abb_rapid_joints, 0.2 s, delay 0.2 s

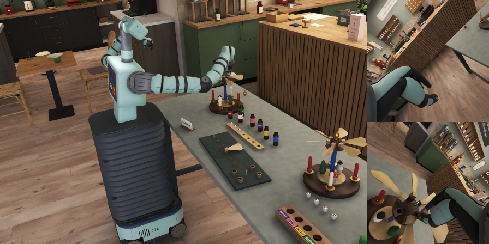R joints 80 30 -36 64 97 -89 11, 648 -56 215, 2 0 -100, 59 80 1, 2, tips 13 29 104, 13 50 105, 5 38 53. L joints -18 74 67 111 126 -117 46, 319 546 313, 0 0 -100, -100 -9 0, 10, tips 13 -23 104, 13 -56 105, 5 -36 63. Torso joints 228. Base. Camera -278 -1816 928, 29 84 -45, 93 -36 -10
T_ROB_R: MoveAbsJ [79.9,30.0,-35.8,63.7,96.6,-89.0,11.4], vmax, fine, tool0;
T_ROB_R: g_MoveTo 1.8;
T_ROB_R: Set_thumb [12.9,29.3,104.0];
T_ROB_R: Set_index [13.2,49.7,105.2];
T_ROB_R: Set_middle [5.1,37.7,53.2];
T_ROB_L: MoveAbsJ [-18.5,74.3,67.4,110.6,125.5,-117.4,46.4], vmax, fine, tool0;
T_ROB_L: g_MoveTo 10.0;
T_ROB_L: Set_thumb [12.7,-23.3,104.5];
T_ROB_L: Set_index [12.7,-55.6,105.0];
T_ROB_L: Set_middle [5.5,-36.2,62.5];
Set_torso [228.2];
Set_base [0.0,0.0,0.0];

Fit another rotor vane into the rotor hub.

T_ROB_R: MoveAbsJ [78.7,29.8,-35.9,64.0,95.7,-88.0,10.7], vmax, fine, tool0;
T_ROB_R: g_MoveTo 0.0;
T_ROB_R: Set_thumb [13.7,41.6,100.0];
T_ROB_R: Set_index [15.2,37.5,100.9];
T_ROB_R: Set_middle [5.1,37.7,53.0];
T_ROB_L: g_MoveTo 9.9;
T_ROB_L: Set_thumb [12.8,-23.0,104.5];
T_ROB_L: Set_index [12.6,-55.5,104.9];
T_ROB_L: Set_middle [5.4,-36.1,62.6];
Set_base [0.0,0.1,0.0];
